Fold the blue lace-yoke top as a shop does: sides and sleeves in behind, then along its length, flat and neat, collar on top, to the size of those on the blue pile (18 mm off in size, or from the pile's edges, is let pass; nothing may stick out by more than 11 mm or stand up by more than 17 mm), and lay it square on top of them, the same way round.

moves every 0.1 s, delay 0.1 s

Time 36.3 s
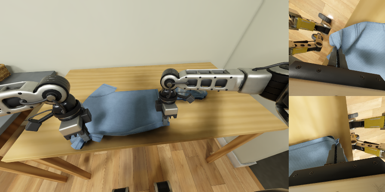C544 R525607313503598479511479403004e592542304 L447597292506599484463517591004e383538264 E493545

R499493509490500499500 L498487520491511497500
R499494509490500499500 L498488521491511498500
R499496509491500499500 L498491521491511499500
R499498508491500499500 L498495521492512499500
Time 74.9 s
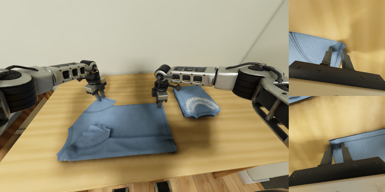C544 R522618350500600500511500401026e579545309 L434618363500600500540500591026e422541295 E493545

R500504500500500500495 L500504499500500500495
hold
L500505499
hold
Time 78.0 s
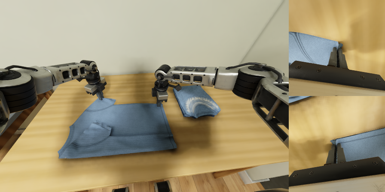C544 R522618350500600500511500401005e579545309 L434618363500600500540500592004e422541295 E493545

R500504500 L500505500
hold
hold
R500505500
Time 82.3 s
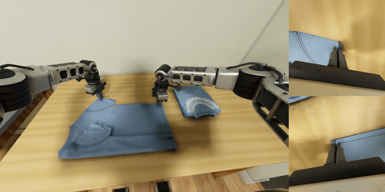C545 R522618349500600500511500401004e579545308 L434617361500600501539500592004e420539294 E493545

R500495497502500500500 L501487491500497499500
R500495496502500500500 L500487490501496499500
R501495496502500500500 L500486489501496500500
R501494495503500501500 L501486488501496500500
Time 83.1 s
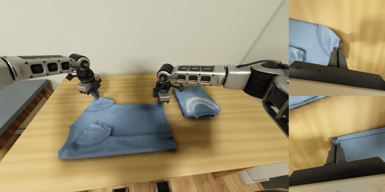C544 R523613345499600508511508401004e585542307 L435605352501600505528495596004e405528287 E493545

R501492492505500501500 L502484482504492499500
R501492492506500500500 L502485481504491499500
R501493491507500500500 L501488480504491499500
R501493491507500501500 L501490479504491499500
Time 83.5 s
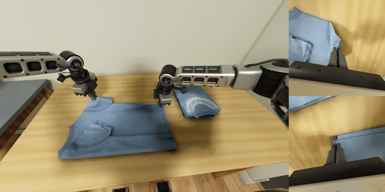C544 R523610342498599516511516402004e589540305 L436598344502599511517489598004e397522280 E493545

R501493491507500501500 L502491478504491499500
R501494491506500501500 L503491477504490500500e488488484
R501495491506500501500 L502493476504489500500
R501495490507500501500 L502494476504489500500
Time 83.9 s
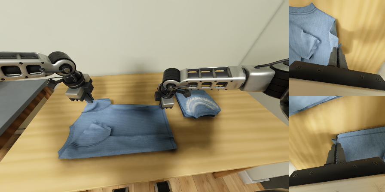C544 R524607338497597526511526404004e593539303 L437594334501598518503482598004e391518273 E493545

R501496490507500500500 L502496476504489500500
R501498491506500500500 L502498477504489501500
R501500491505500501500 L502502478504490501500
R501502490505500501500 L503505478504490501500
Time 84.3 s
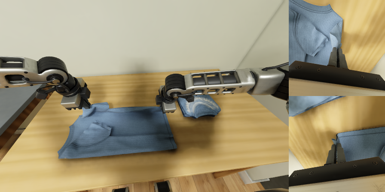C544 R524605334496593536511536407004e596539301 L438592324497597524487476596004e387516267 E493545

R501503490506500500500 L503508478504490501500
R501503491506501500500 L502510479503490501500
R501503492505501501500 L502512480503490501500
R501504493504500501500 L502512480503490501500
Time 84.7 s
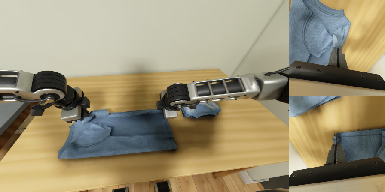C544 R525606330495590543510544411004e597541300 L439595314492595529474470592004e385518265 E493545

R501504494503500500500 L502512481503491501500e502504504
R501504494503500500500 L502511483502492501500
R500504494 L502511484501493500500
R500505495502500500500 L502511484501493500500
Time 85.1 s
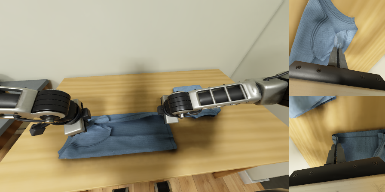C544 R525608327495588548509548413004e598543299 L440600306486594531463466586004e385520266 E493545

R500505496503500500500 L501510485501493501500
R500506496 L502509486501494501500
R501506497501500500500 L502509488501494501500
R501506498501500500500 L502509489501494500500
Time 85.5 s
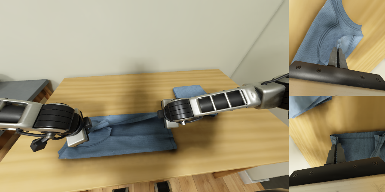C544 R525610325495586551509551415004e598545299 L440605300482593531455464582004e386524268 E493545

R501505498 L501509489501495500500
R500505498501500500500 L501509489501496500500
R500506498e499501501 L502508490500496500500
R500506499501500500500 L501507492500496500500
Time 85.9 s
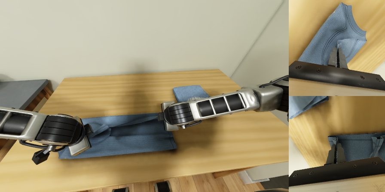C544 R525612324494585552509552415004e598547298 L441608295480593531449463577004e387527270 E493545

L500504496
hold
R500500499
hold
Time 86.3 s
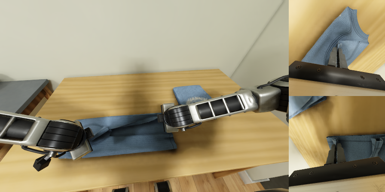C544 R525614324495585553509553416004e597547299 L441610293479593530446463576004e388529271 E493545

hold
hold
hold
L500502500498500499500
L501504499497500498500
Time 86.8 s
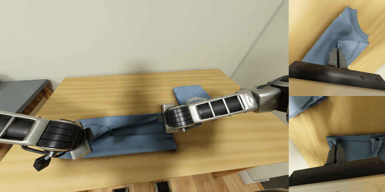C544 R525614324494585553509553416004e597547299 L441610293479593530446463576004e388529271 E493545

R500501501498500500500 L500505499496500497500e497506494
R500502501495500500508 L500506499495500497510e493508492
R500501500491500499500 L500505499494500496508
R500500500486500499516 L500503499494500496514
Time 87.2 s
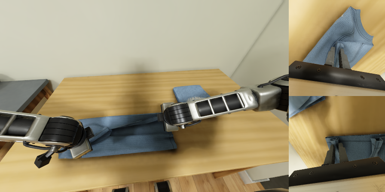C544 R525614324495588548509548413012e598547299 L441613293483596524445471578014e386531269 E493545

R500500499483499498500 L501501499493500495500
R500499497482500498516 L501500499491499494532
R500501496482500498500 L502499498491499493500
R500502496482500498512 L502500497491500493540
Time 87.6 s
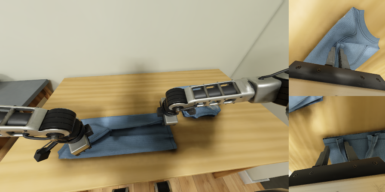C544 R525614323497597525510525404044e596543300 L442613292491599512442485580014e384530266 E493545

R501502495482500498500 L502501497491500494531
R501501495484500499500 L502501497492500495500
R500501497490500499500
L501500499499500499500
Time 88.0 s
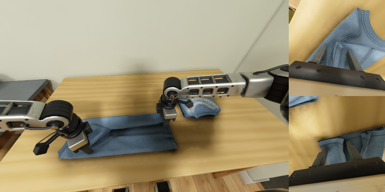C544 R526615321499600501511501401056e594542302 L443613291499600500442499581061e383530264 E493545

R500500500500500500500
hold
hold
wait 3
R500498500 L500498500500500499500
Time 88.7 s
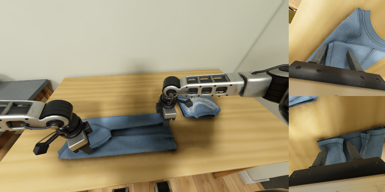C544 R526615321500600500511500401056e593543302 L443613291499600500442499581061e383530264 E493545

R500495500 L500496500
R500494500501500500500 L500494500
R500494500 L500494500500499500500
R500494500 L500494501500498500500
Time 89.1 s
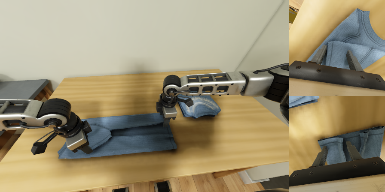C544 R526613321500600501511501401056e593542302 L443611291500600500442500581061e382530263 E493545

R499493500 L500494501499497500500
R499494500 L500494501499497500500
R499494500 L500495501500497500500
R500494500e499495501 L500495500500496500500
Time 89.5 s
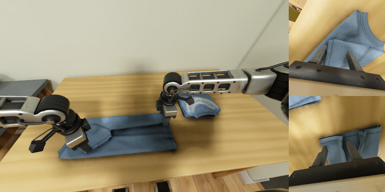C544 R525610321500600501511501401056e594541302 L443609291500600499438501579061e382529263 E493545

R500494500e499495501 L500495500500496500500
R499496499e499496501 L500495501500496500500
R499496499 L500496501500495500500
R498496499 L499497501500493500500
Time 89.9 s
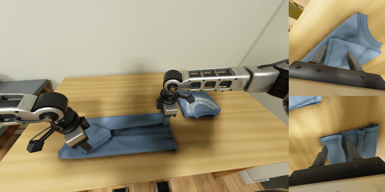C544 R525608321500600501511501401056e594539303 L443607291500600499434501575061e382528262 E493545

R498496499500500500504 L499497501500491500504
R497496498 L498496502500489500500e500496499
R497496498500500500506 L498496502500488500505
R496496497 L498496502500486500500
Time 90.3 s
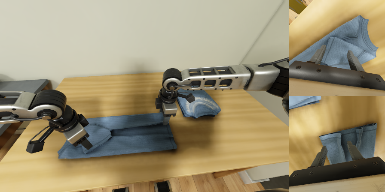C544 R524606320500600501511501401064e593538303 L442605292500600499424501564070e381527261 E493545

R495497497500500500505 L498497502500485500504
R495497497 L498497502500484500500
R495497496500500500504 L497497502500482500505
R494497496 L497498502500481500500
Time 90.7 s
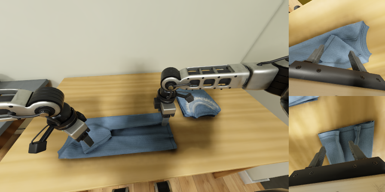C544 R522605319500600501511501401073e592537304 L441603293501600500411501545079e381526260 E493545

R494497496500500500505 L497498503500481500504
R495498496 L497498503500482501500
R495499496500500500503 L497499503500482501504e501497501
R494499496 L498499502500482500500
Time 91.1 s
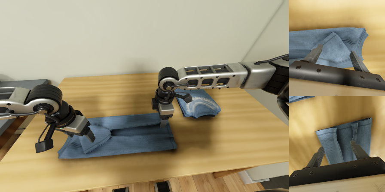C544 R520604317500600501511501401081e590537305 L440603294500600500402500518087e380527259 E493545

R494499497500500500504 L498499502500482500503
R495500497 L497500503500482500500
R495501497500500500504 L497501503500482500504
R495501496 L497501503500482500500
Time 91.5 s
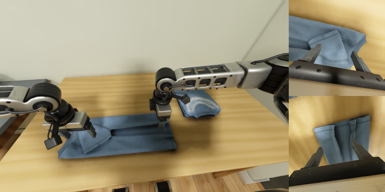C544 R517603316500600501511501401089e588537306 L439602295500600500400500491094e380526259 E493545

R494500496499500500504 L497500503500481500503
R494500497 L497500503500481500500
R495501497500500500504 L497501503500481500503
R495501496 L497501504500481500500
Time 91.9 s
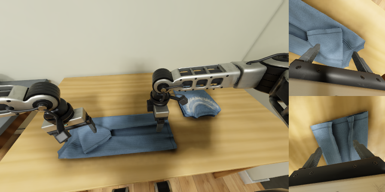C544 R515603314500600500511500401097e586538307 L438603296501600500407500463100e380527258 E493545

R494501496500500500504 L497500504500481500503e501497501
R494501497 L498501503500481500500
R495502497500500500503 L498501503500481500503
R495502497 L497501503500482500500
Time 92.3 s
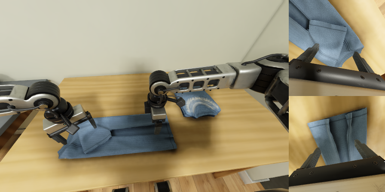C544 R513604313500600500511500401104e584538308 L436603298501600500422500438106e380527258 E493545

R495501497500500500503 L497501503500482501500
R495501497 L497501503500482501500
R495501498 L498501503500483500503
R495501498 L498501502500484500500
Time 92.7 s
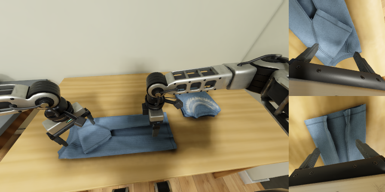C544 R510605311500600500511500401107e582539308 L435604299500600500441500419109e380528258 E493545

R496501498 L498501502500485500500
R497501498 L498501502500486500500
R497501498 L498501502500487500500
R497501498 L499501501500487500500
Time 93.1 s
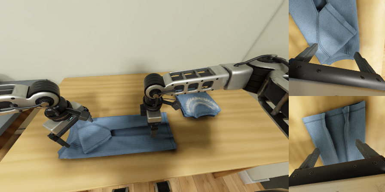C544 R509605311500600500511500401107e580539309 L434604300500600500461500408109e379528258 E493545

R497501499 L499501501500488500500
R497501499 L499502501500489500500e501499501
R497502499 L499502501500490500500
R498501499 L499502501500491500500
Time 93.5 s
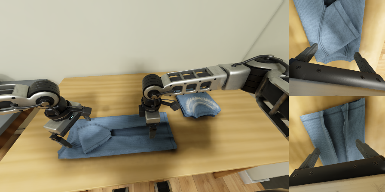C544 R507605310500600500511500401107e579539309 L434604300500600500478500402109e379528258 E493545

R498501499 L499502501500491500500
R498502499 L499503501500491500500
R498502499 L500502501500492500500
R499502499 L500502501500493500500
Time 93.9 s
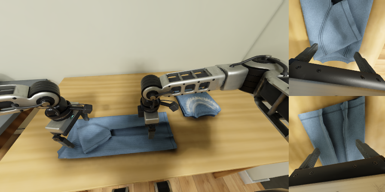C544 R507606310500600500511500401107e578540309 L433605301500600500491500400109e380529258 E493545

R499502499 L500503501500493500500
R498502500 L500503500500493500500
R498502500 L499503500500494500500
L499503500500495500500
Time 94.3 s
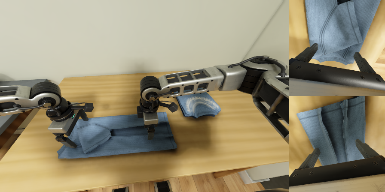C544 R506607309500600500511500401107e577540310 L433606301500600500502500400109e380529259 E493545

R499501499 L500503500500495500500
R499502499 L500502500500495500500
L500502501500495500500
hold
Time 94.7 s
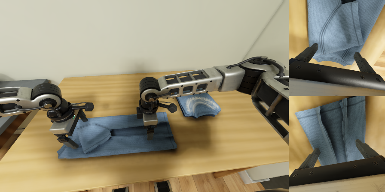C544 R506608309500600500511500401107e577541310 L433607301500600500510500400109e380530259 E493545

hold
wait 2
R500503501 L501503500
R500507501 L503506500
R499509500 L504508500
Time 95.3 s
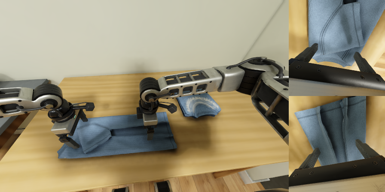C544 R505608309500600500511500401107e577541310 L434608301500600500511500401109e380530259 E493545

R499510500 L505509500
R500511500 L505510500e504500507
R500511500 L505510500
R500509500 L504508500
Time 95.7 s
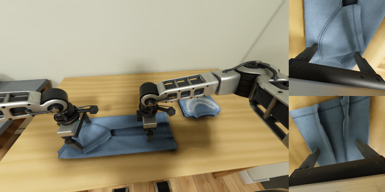C544 R505613309500600500511500401107e576544309 L436613301500600500511500401109e381532262 E493545

R500508500 L503507500500500501500
L502503501
L501501500
R500500500
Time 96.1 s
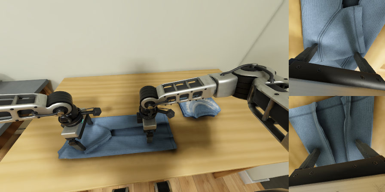C544 R505616309500600500511500401107e576545309 L437615301499600500511500401109e383533264 E493545

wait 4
R500502500 L500501501500500499500
R500503499 L500503501
R500503499 L500503500
R500502500 L500503500
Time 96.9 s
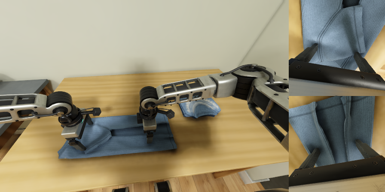C544 R505617309500600500511500401107e576546309 L437616302500600500511500401109e382533264 E493545

R500502500 L501503500
R500503500 L500503500
R500503500 L500503500
R500503500
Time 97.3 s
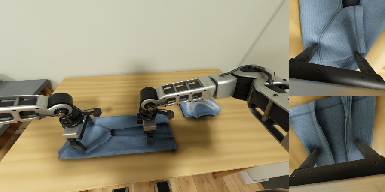C544 R505617309500600500511500401107e576546309 L437617302500600500511500401109e383533264 E493545

hold
R500503499 L500502501500501500500
R501503498500502501500 L501502503500502500500
R503503496500504501500 L502502505500503500500
R504503494499505500500 L502502508500505500500
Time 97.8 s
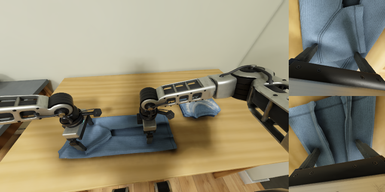C544 R505618309500600500510500400107e576546309 L437617302500600500510500400109e383534264 E493545

R504503492499506499503 L503502510500507500500
R505503491500508500500 L504502511500508500500
R506503490500509500500 L504502512500509500500
R505503490499509500500 L505502513500509500500
